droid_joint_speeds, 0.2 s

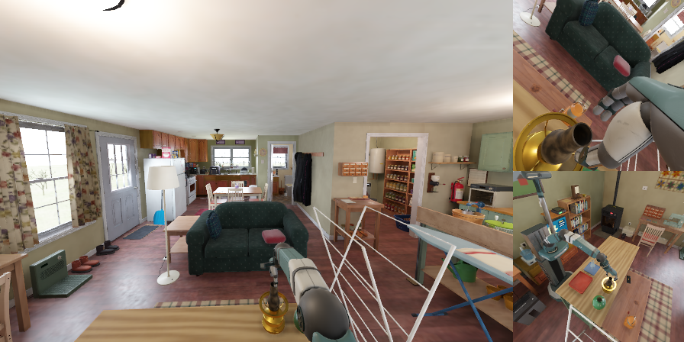R joints 2 49 59 36 0, 804 -13 237, 0 0 -100, 100 -3 0, 55, tips 15 12 124, 21 81 125, 4 82 126. Torso joints 694. Camera 32 163 851, 99 -11 -10, -11 -99 0

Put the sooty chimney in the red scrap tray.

[0.00, 0.01, -0.02, 0.01, -0.01, 0.43, 0.000, 0.000, 0.000, 0.000, 0.000, 0.000, 0.000, 0.000, 0.000, 0.000]
